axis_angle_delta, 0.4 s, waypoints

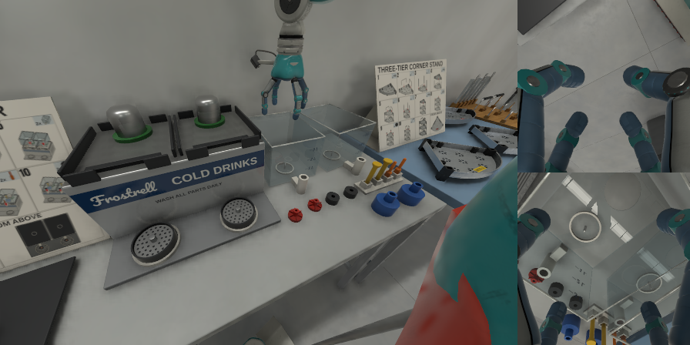R 485 -412 931, 0 0 -100, -27 -96 0, 105, tips 0 -59 123, 59 0 123, 0 59 123, -59 0 123. L 272 428 943, 1 0 -100, 0 -100 0, 45, tips 0 30 123, 29 0 123, 0 -29 123, -29 0 123. Base. Head -38 40. Camera 143 -52 1104, 60 -47 -64, -62 -79 0

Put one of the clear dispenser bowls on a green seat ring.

right position: 0.0 0.0 -2.2; rotation: 0.06 0.00 -1.00 1.0; gripper: 10.5; thumb: 0.0 0.0 0.0; index: 0.0 0.0 0.0; middle: 0.0 0.0 0.0; ring: 0.0 0.0 0.0
left position: 0.0 0.0 0.0; gripper: 4.6; index: 0.1 0.0 0.0; middle: 0.0 -0.1 0.0; ring: -0.1 0.0 0.0
base: 0.0 0.0 0.0
